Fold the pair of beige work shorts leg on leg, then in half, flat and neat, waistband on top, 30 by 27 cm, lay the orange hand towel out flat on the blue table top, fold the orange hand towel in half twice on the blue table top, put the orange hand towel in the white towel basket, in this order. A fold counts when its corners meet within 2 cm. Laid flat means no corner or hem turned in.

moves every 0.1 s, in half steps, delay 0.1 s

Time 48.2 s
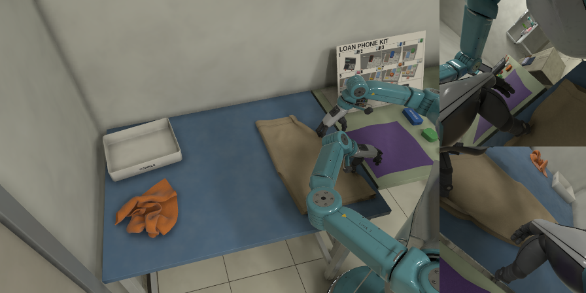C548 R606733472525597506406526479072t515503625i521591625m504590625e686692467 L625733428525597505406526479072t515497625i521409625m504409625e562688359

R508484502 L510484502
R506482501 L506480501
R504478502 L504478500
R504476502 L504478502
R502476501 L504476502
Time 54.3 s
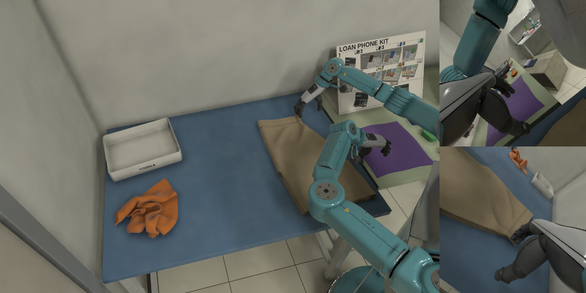C548 R587732506514599503403514478073t515503625i521591625m504591625e656690467 L628722429525597506406526479072t515497624i521409625m504409625e561682361

R498478495
R498478495
R498480495
R499482493
R497482492
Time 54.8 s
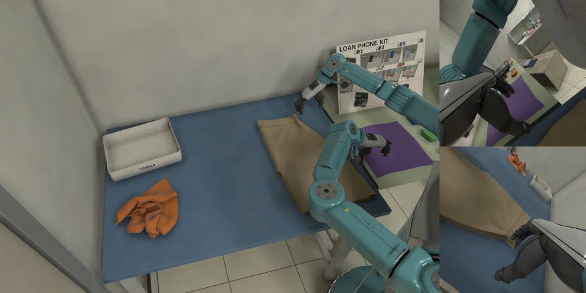C548 R587726504514599503403514478073t515503625i521591625m504591625e657689468 L628722429525597506406526479072t515497624i521409625m504409625e561682361

R496480494
R496482494
R498486495
R499492497
hold
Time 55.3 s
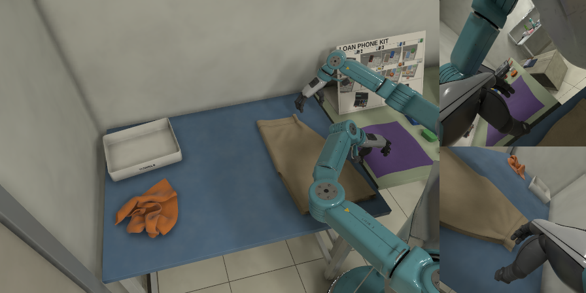C548 R586722503514599503403514478073t515503625i521591625m504591625e657687468 L628722429525597506406526479072t515497624i521409625m504409625e561682361

hold
hold
L488496501500494500500t500493500i500505500m500505500
L475492502498488499500
L464488501498482499500i500505500m500505500
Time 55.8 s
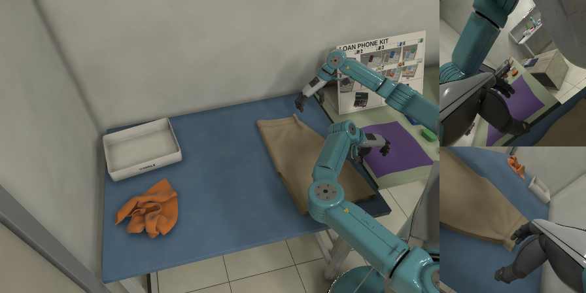C548 R586722503514599503403514478073t515503625i521591625m504591625e657687468 L625721429525597506407526475064t515492624i521413625m504413625e559681360

L460486501496480498500t500495500m500501500
L456486500496478498500t500487500i500508500m500504500
L453486501496478500500t500497500i500502500m500501500
L451484502496476500500t500503500m500501500e468476474
L446484502496474500500e467474472
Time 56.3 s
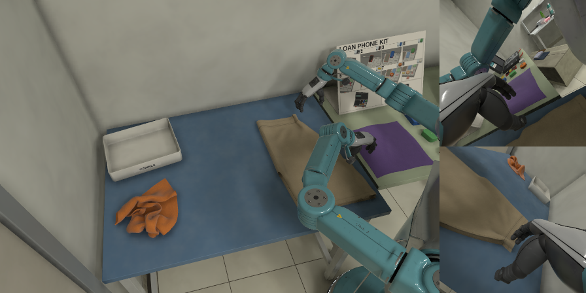C548 R586722503514599503403514478073t515503625i521591625m504591625e657687468 L614717430524597508414525456053t515486624i521418625m504416625e550678353

L442484502496472500500e466474469
L440486501496470498500i500499500e467478467
L436486499496470498500e468476465
L435488499496468500500
L434492496494468499500
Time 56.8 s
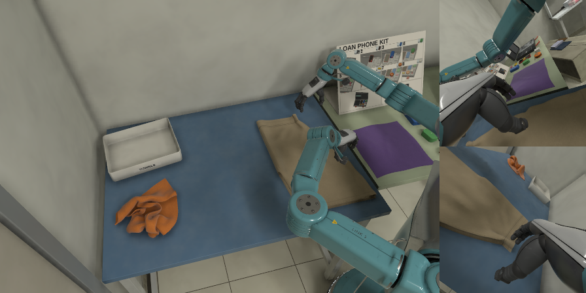C548 R586722503514599503403514478073t515503625i521591625m504591625e657687468 L599714430522597510427524436057t515489624i521417625m504416625e543672346

L431496497494466499500
L427500495494466499500
L427500495496466500500
L426500494496464500500
L426498494494464499500e486462467
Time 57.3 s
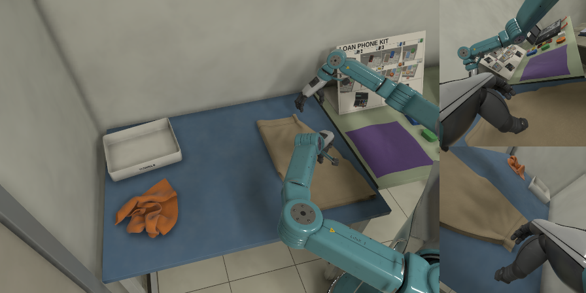C548 R586722503514599503403514478073t515503625i521591625m504591625e657687468 L578713429519597512454520414057t515489624i521417625m504416625e536665335

L424500494494464499500e489464471
L423500495496462500500
L423502495496462500500
L423500495494464499500
L422500493494464499500
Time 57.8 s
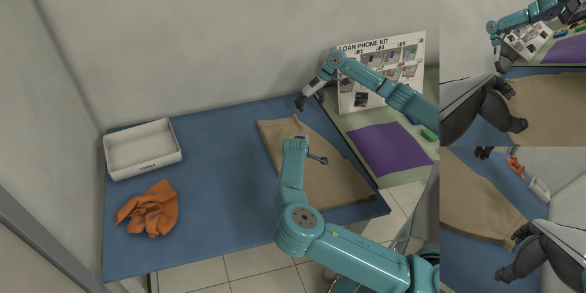C548 R586722503514599503403514478073t515503625i521591625m504591625e657687468 L560713428516598513482516403057t515489624i521417625m504416625e533659329

L424502494494464499500e501468487
L424502494493464501500e503470493
L424500494495464502500e503476497
L426502494496464500500e503482497
L427502495496466500500e505484503
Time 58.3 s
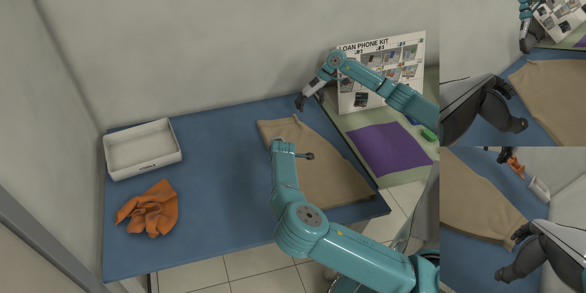C548 R586722503514599503403514478073t515503625i521591625m504591625e657687468 L538713426512598513518511402057t515489624i521417625m504416625e534651326

L430504494494466499500
L430502494496468500500
L432502495496468500500
L434502494495470502500
L439502494496472500500
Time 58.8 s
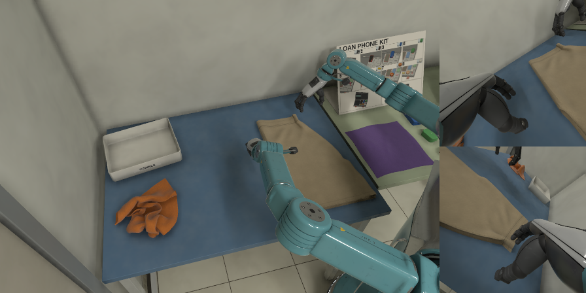C548 R586722503514599503403514478073t515503625i521591625m504591625e657687468 L521714425510599512543506410057t515489624i521417625m504416625e534650327

L441504495496472500500
L445504495496474500500
L449504496496476500500
L453504496497478501500
L456504495497480501500
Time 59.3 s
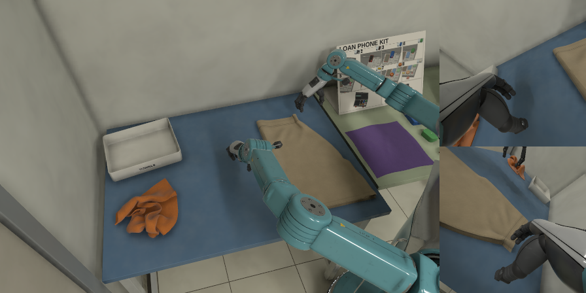C548 R586722503514599503403514478073t515503625i521591625m504591625e657687468 L505715423507599510565503424057t515489624i521417625m504416625e536652331

L460502497497482501500e500522509
L466502498497484501500e498526508
L479502497498490499500
L494500499
hold
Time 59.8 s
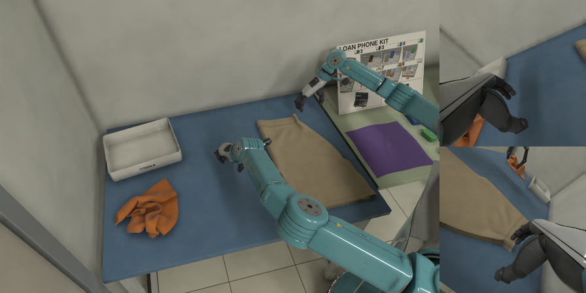C548 R586722503514599503403514478073t515503625i521591625m504591625e657687468 L498715423507599509573501431057t515489624i521417625m504416625e536656333

hold
hold
R498500499
R492498494500498504500
R477496487499494511500
R461492480499490517500
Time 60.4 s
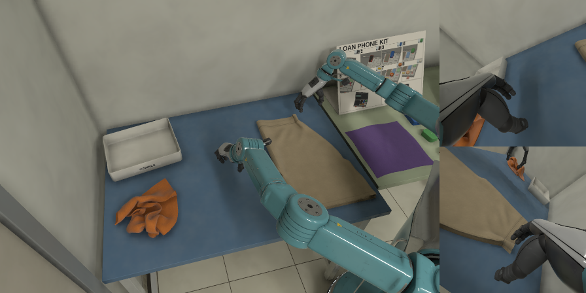C548 R585722502511599503403512477073t515503625i521591625m504591625e657687468 L498716423507599509573501431057t515489624i521417625m504416625e536656333

R445486470496484522500e484500497
R430478461497482530500e484496497
R418470454496480538500e482498496
R408462442495478544500e478502494
R399454436493480549500e475502493
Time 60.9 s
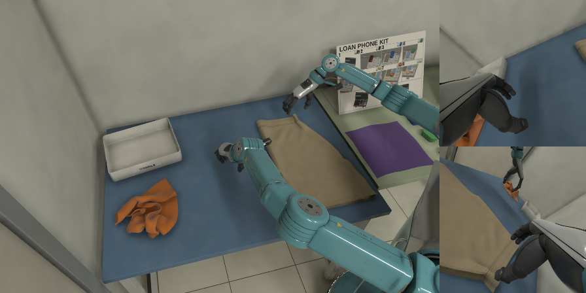C548 R566716492485599500408486463073t515503625i521591625m504591625e653688467 L499715423506599509573501431057t515489624i521417625m504416625e536656333

R396440430490482555500e474502490
R396428426487486558500e470502488
R396420426486492560500e468502488
R400414430482498558500e466500487
R406410437479504556500e465500486
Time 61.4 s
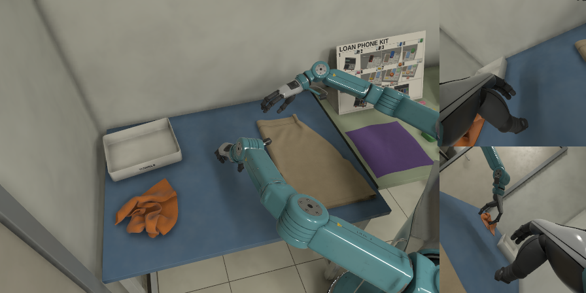C548 R535695471437576486435437457073t515503625i521591625m504591625e643688464 L498716423507599509573501431057t515489624i521417625m504416625e536656333

R412412447476512553500e464500483
R417420460473520545500e463500481
R423434471471526535500e461498480
R428456480469532523500e462498478
R432480486469536510500e462496478
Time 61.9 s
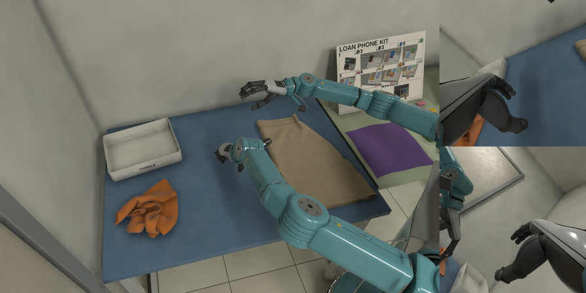C548 R514676462413547485456412482073t515503625i521591625m504591625e635687460 L499716423507599509573501431057t515489624i521417625m504416625e536656333

R438506487470536497500e463496476
R444534483473536483500
R453558478474532470500
R465576471476528461500e467490476
R480582476481524454500e472486480
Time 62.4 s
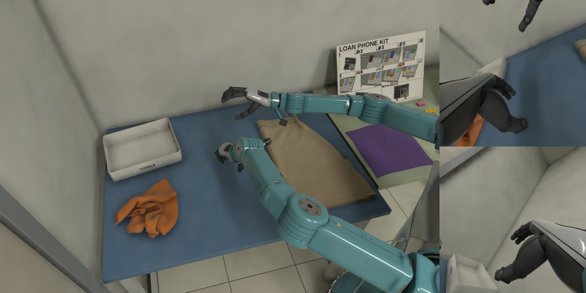C548 R499686457419559500443421522073t515503625i521591625m504591625e623685453 L498715423506599509573501431057t515489624i521417625m504416625e536656333

R499578488486520449500e478476486
R514568502486518449500
R526558505487516452500
R533554504489512453500
R539548502490508454500e492464498
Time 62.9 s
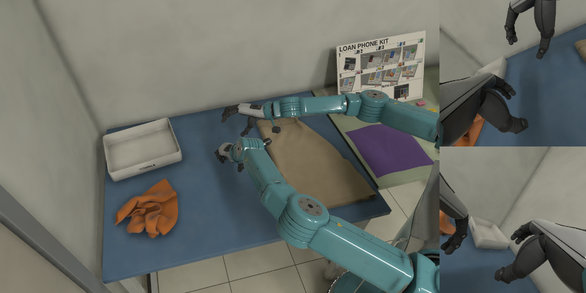C548 R504705456452588501420456541073t515503625i521591625m504591625e620678450 L498716423507599509573501431057t515489624i521417625m504416625e536656333

R541540497491506456500e494464499
R540532494492504461500e495468497
R539528492492504465500e495476496
R536520493492502470500e497478497
R532516493494500475500e497482497
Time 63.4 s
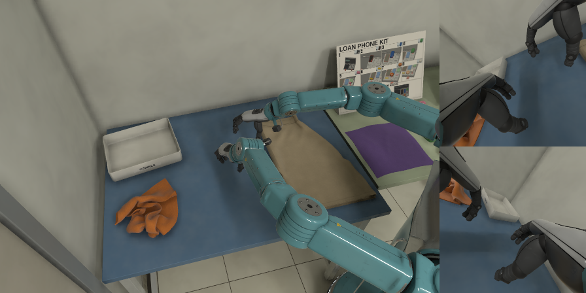C548 R516714455483598495412487546073t515503625i521591625m504591625e618670450 L498715423506599509573501431057t515489624i521417625m504416625e536656333

R525512494494500480500e497486497
R518506495495500487500e499490497
R511502496497500492500
hold
hold
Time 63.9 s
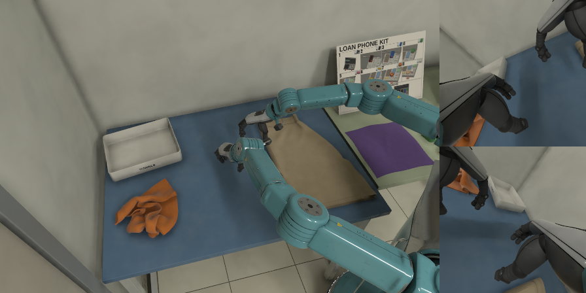C548 R520715453494599491411499546073t515503625i521591625m504591625e618668450 L498715423506599509573501431057t515489624i521417625m504416625e536656333

R500502500
hold
hold
B501501498
B503506490
B506513479
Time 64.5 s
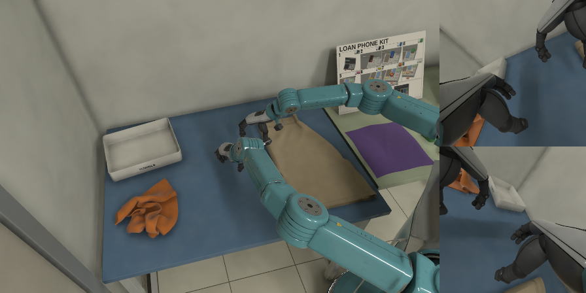C548 R521715455494599491412499547073t515503625i521591625m504591625e618668450 L499715424507599509572501430057t515489624i521417625m504416625e535656334

B510521466
B513528455
B516533446
B519537439
B521541432
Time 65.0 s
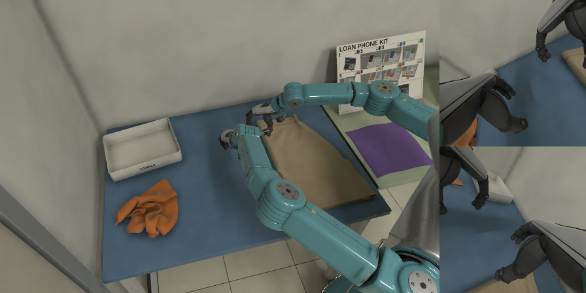C548 R529715469492599493422498562073t515503625i521591625m504591625e624668447 L502715443508599507558501419057t515489624i521417625m504416625e522656348

B523544427
B524545424
B524546424
B524545425
B523543428
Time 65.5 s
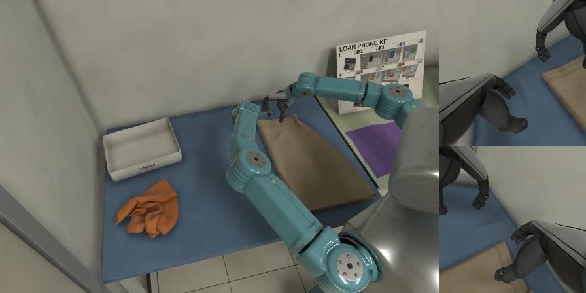C548 R545716487491599495440499580073t515503625i521591625m504591625e631668442 L512716469510599505536501407057t515489624i521417625m504416625e509656369

B521540433
B518536440
B515531448
B512525458
B509518469
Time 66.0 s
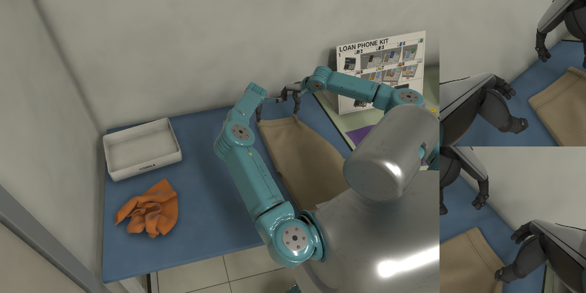C548 R565716500490599497461499592073t515503625i521591625m504591625e637668435 L528716491511599502512501401057t515489624i521417625m504416625e500656398

B506511481
B502505492
hold
hold
hold
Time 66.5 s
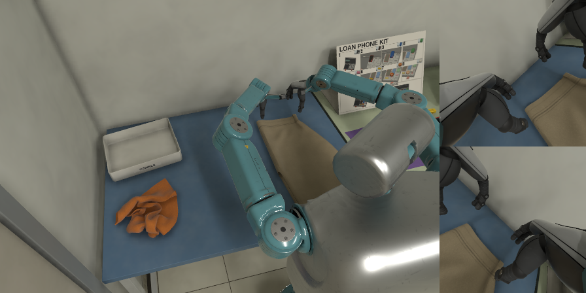C548 R568715501490599498465499594073t515503625i521591625m504591625e638668434 L531715493511599502508501400057t515489624i521417625m504416625e500656402

hold
hold
hold
R499506502t500504500i500495500m500495500 L503506503m500501500
R500514504 L506514507
R500520504t500504500i500495500m500495500 L509520509
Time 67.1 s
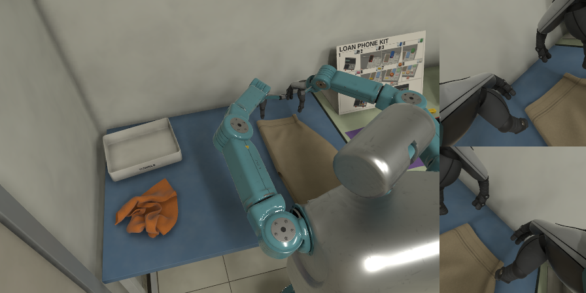C548 R568716502490599498465499594069t515504625i521588625m504588625e638668434 L531716494511599502508501400057t515489624i521417625m504417625e500657402

R500520504498500499500t500504500i500496500m500496500 L509520509
R500524504 L509524509498500499500
R499528506t500504500 L508526510
R499530506t500507500i500494500m500497500 L510530511
R500530504t500501500i500499500m500499500 L508530510
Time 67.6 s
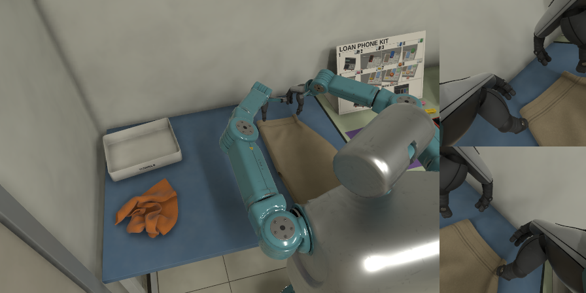C548 R568723503490599497465500594056t515511625i521582625m504583625e636672433 L534723496511599501508500400057t515489624i521417625m504417625e505663404

R498532504498500499500i500501500 L507532508499500502500
R498532504t500498500 L504532506
R499532502 L503534503498500499500
R502532501 L501532503
R502530501 L502532501
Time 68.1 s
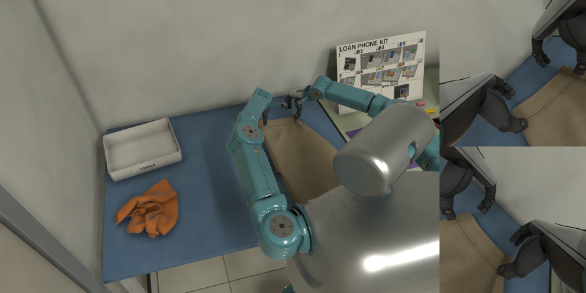C548 R568732504491599496465501594057t515511625i521583625m504582625e633677433 L535732498511599500508499400057t515489624i521417625m504417625e509670406

R500530500 L500530500
R500528500 L500528500
R500526500 L500524500
R500522500 L500522500
R500518500 L499518502
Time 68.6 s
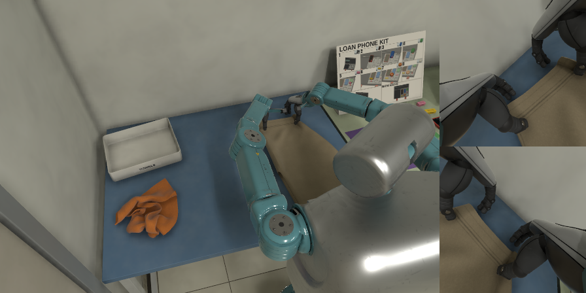C548 R568739504490599496465501594057t515511625i521583625m504582625e632681432 L535739498511599500508499400057t515489624i521417625m504417625e511674406

R500510500 Lt500500501
R500506500498500499500 L500508500
L500510500
hold
hold
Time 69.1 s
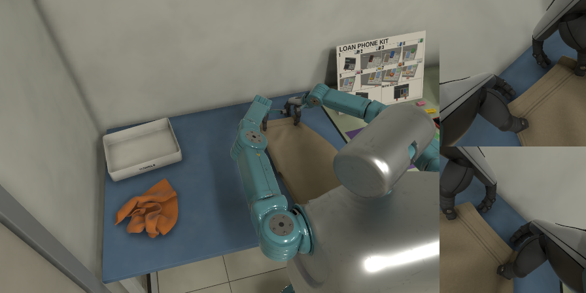C548 R568739504491599495465501594057t515511625i521583625m504582625e631681432 L535739498511599500508499400057t515489625i521417625m504417625e512675406

R501506498t500505500i500495500m500495500 L501510498t500496500i500505500m500505500
R502506496 L500510496
R502506496i500495500m500495500 L501508494t500496500i500505500m500505500
R502506496t500504500i500495500m500495500 L501508494t500496500i500505500m500505500
R503504495t500504500i500495500m500495500 L500508496t500496500i500505500m500505500
R503504495t500504500i500495500m500495500 L500508496t500496500i500505500m500505500e494490499
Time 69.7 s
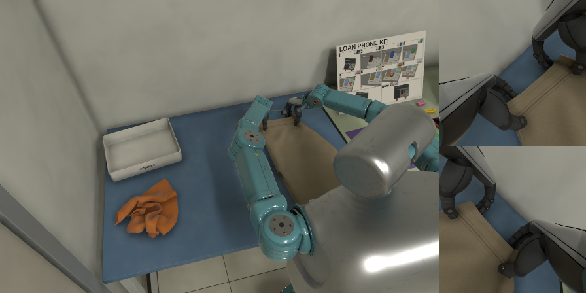C548 R568739503491599495465502594045t515515625i521576625m504575625e633681432 L535739496511599500508499400045t515484624i521424625m504424625e509673405

R502506496t500504500i500495500m500495500e508494502 L500508496t500496500i500505500m500505500
R502506496t500504500i500495500m500495500 L501508494t500496500i500505500m500505500
R503504495t500505500i500495500m500495500 L501508494t500496500i500505500m500505500
R503504495t500505500i500495500m500495500 L500508496t500496500i500505500m500505500
R503506495t500505500i500495500m500495500 L500508496t500496500i500505500m500505500
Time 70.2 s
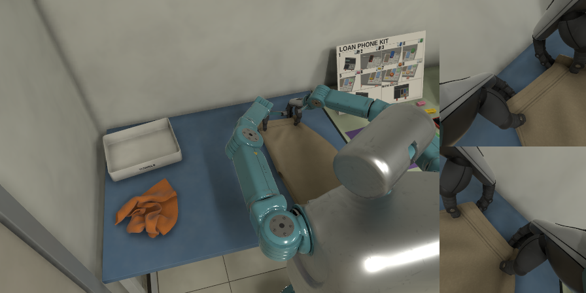C548 R568739501491599495465501594033t515520624i521569625m504569625e635680433 L536739495511599500508499400033t515479624i521431625m504431625e508671405

R504506495t501505500i500495500m500494500 L499508493t500496500i500505500m500505500
R504506495t501505500i500494500m500494500 L499508493t500496500i500505500m500506500
R504506495t500505500i500494500m500494500 L501508494t500496500i500506500m500506500
R503504495t500506500i500494500m500494500 L501506494t500496501i500506500m500506500
R503504495t500506500i500493500m500493500 L499506493t500496500i500507499m500506499
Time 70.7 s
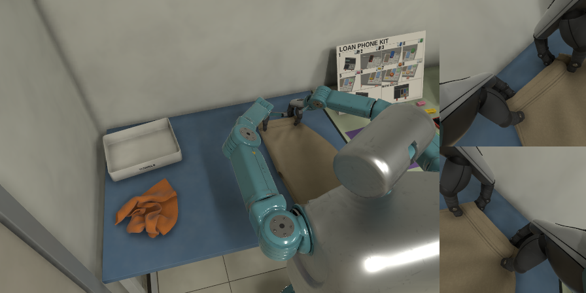C548 R569739500491599495465501594019t515527625i521561626m504561626e638680433 L536739494511599500508499400020t515474624i521438626m504439626e506670405

R503506495t500506500i500493499m500493499 L499508493t500495500i500507499m500506499e488506497
R503506495t500507500i500492499m500492499 L499508493t500494500i500506500m500506500e488510497
R504506495t500507499i500492499m500492499 L499506493i500505500m500505500
R504506495t500503499i500493499m500493499 Lt500495500i500507500m500505500
R504506495t499504499 L499508497t500494499i500508498m500506499
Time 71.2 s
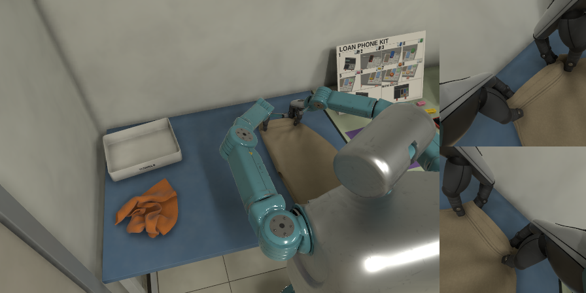C548 R569739499490599495465501594008t516531625i522555627m504553627e639680433 L536739492511599500508499400008t515468625i521445626m504446626e503670404

Rt500519494i498488495m501493496 Lt500493499m500507499
Rt502533487i497480490m501489493 Lt500490498i499507498m500504498
Rt504542479i497474485m502486491 Lt502475491i498516493m500509495
Ri497474486m502487492 Lt504462482i496525487m501514491
Rm503488493 Lt505460479i497527485m501515491
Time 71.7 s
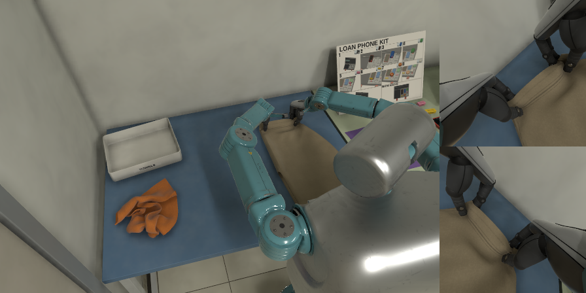C548 R569739498490599495465501593003t516533625i521552626m502550625e640680433 L536739492511599500508499400001t515465625i520449626m504449626e503670404

L495508497m502514492
Ri497473486m501487493
Rt503540480
Lm502514492
Rm502486492
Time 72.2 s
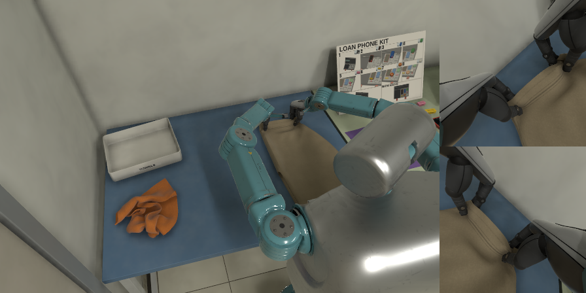C548 R569739498490599495465501593002t517533625i521552626m503550625e640680433 L536739492511599500508499400000t516464625i521450626m503450625e503670404

R502502501t504541479i497473485 L496504498m502514492
R503496499 L496498498
R503488497 L497490497
R503480497 L498482495
R503474497 L498476495
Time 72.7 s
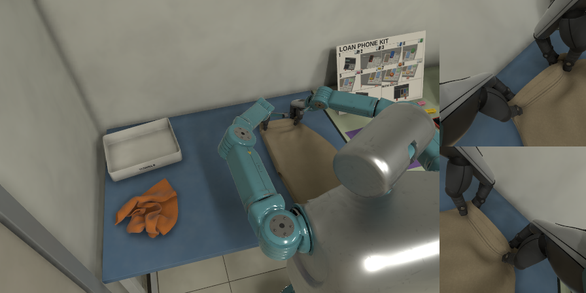C548 R570737498491599495465501593002t517533625i521551626m503550625e641678433 L536737491511599500508499400000t516464625i522450626m505451625e502668404

R504472495502502501500 L499474493502500501500
R505472494504502502500 L500474491504500502500
R504472491504500502500 L500472491504500502500
R504472491504500500500 L500472491504500502500
R504472491506500501500 L501474489504500502500e480488491
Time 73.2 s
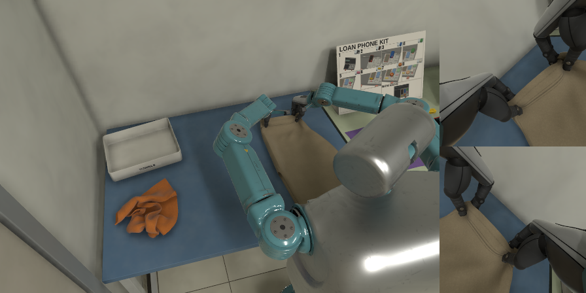C548 R570730496490599498465498594002t517533625i521551626m503550625e645675433 L537730489510599503508502400000t516464625i522450626m505451625e499662402

R504476491 L501478489504500502500
R503482493504500502500 L502482492504500500500
R503486495 L498486495
hold
hold
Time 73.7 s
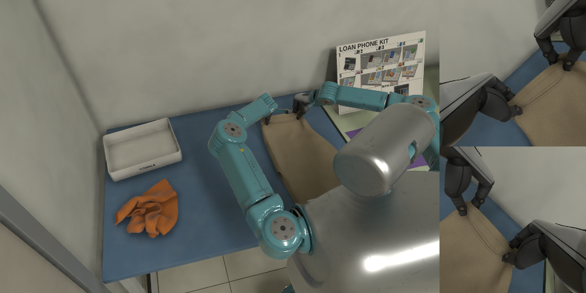C548 R570726494489599501465495594002t517533625i521551626m503550625e648673433 L537725488510599506508505400000t516464625i522450626m505451625e496660401

hold
R503490499 L499492497502500501500
R503480495503500499500 L501482494504500502500
R504472491504500500500e513480500 L501472489504500502500
R505470489506500501500e518478499 L501470487505500503500
R504468486505500503500 L502468486505500503500
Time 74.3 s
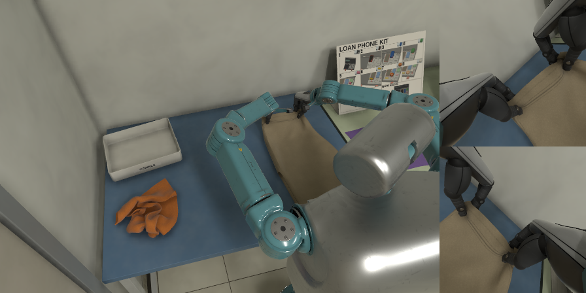C548 R571722493489599503465493593002t517533625i521552626m503550625e649671433 L537722486509599508508507401000t516464624i522450626m505451625e494658400

R506466483506500501500 L503464484505500503500
R507462479506500501500 L503462479506500501500
R508462477506500501500 L504464478506500501500
R506464477505500503500 L505466476506500501500e486468483
R507466475508500502500 L505468474507500503500e484472482
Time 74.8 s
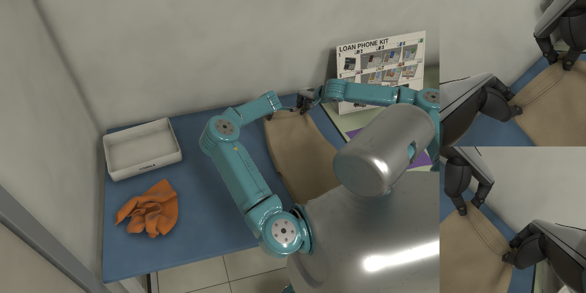C548 R572712488487599509465487593002t517533625i521552626m503550625e655666432 L538712481508599514508513401000t516464624i522449626m505451625e489650396

R508468473508500502500 L504468471507500503500e484474482
R508472473506500501500i497472485 L504472471505500503500
R507472475505500503500 L505474474506500501500
R508478473506500501500 L505480474506500501500
R506482477 L505482476
